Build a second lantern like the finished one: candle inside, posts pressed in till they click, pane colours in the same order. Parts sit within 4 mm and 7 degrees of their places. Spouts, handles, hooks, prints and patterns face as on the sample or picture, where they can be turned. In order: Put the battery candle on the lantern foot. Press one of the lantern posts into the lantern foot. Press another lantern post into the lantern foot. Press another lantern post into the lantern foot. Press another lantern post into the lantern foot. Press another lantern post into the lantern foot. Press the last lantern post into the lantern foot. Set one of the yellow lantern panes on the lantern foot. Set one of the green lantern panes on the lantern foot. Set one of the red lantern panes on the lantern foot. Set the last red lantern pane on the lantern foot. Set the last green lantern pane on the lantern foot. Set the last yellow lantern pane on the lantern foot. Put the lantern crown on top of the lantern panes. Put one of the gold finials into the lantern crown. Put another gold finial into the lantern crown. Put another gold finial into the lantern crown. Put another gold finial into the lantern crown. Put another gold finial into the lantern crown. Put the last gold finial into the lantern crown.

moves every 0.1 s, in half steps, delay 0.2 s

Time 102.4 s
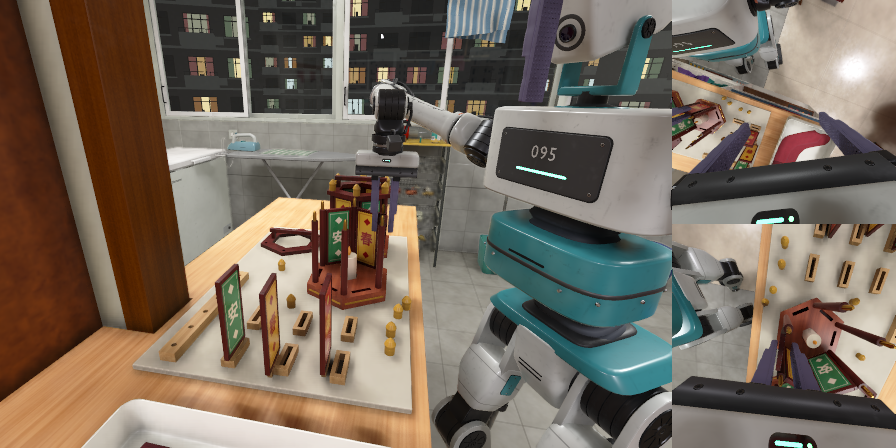C520 R528569430500600500401500517024e538498504 L558500329500600500530500404128e617462293

R488424476500498500514e499460475
R478430451e487450451
R467448427
R459468412
R457484408500498500500
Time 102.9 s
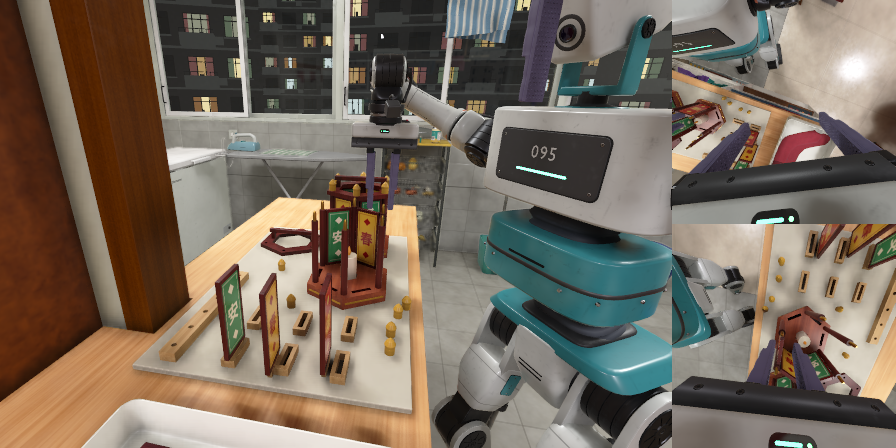C520 R524553422500600500401500516039e537490498 L558500329499600500530500404128e617462293

R456496406
R454502405497498501500e472490405
R454506405e478494406
R454506405499498502500
R454510405
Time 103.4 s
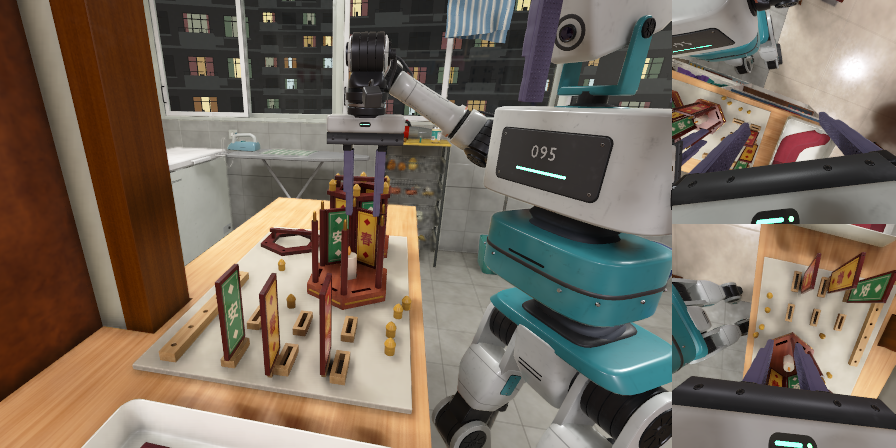C520 R512550397501600501401501514038e528484473 L558500329499600500530500404128e617462293

R453516407
R455522412497498501500
R460530419
R468538439
R478542460
